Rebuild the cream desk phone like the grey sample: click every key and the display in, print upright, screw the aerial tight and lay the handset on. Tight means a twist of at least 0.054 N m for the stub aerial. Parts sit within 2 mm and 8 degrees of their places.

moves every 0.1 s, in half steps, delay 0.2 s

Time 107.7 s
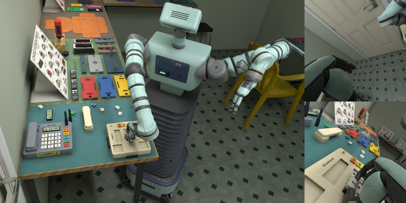C538 R498721466476597507474486596010t515523591i515554592m506538552e499657507 L605654458500600500555500583081t513510603i518411604m503410605e667620531

R498508505
R500506504
R503504503
R505500502
R501498504500500489500
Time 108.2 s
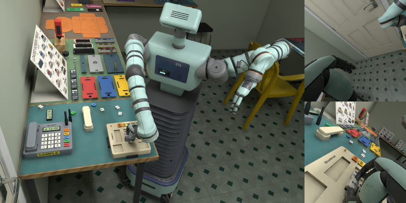C538 R498724466476597508473485595010t515523591i515554592m506538552e500660507 L605654458500600500555500583081t513510603i518411604m503410605e667620531

R497498503502502478500
R495500504503504475500
R495498504503504475500
R497496503502502484500
hold
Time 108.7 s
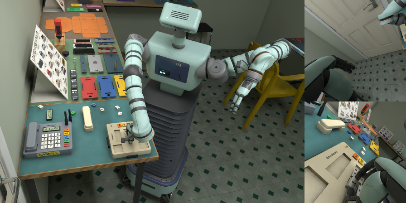C538 R499724466491599510473488596010t515523591i515554592m506538552e497660507 L605654458500600500555500583081t513510603i518411604m503410605e667620531

hold
hold
Rt500507497i502491496
Rt500502499i501497499
Rt500499500i500501500
Rt500498500
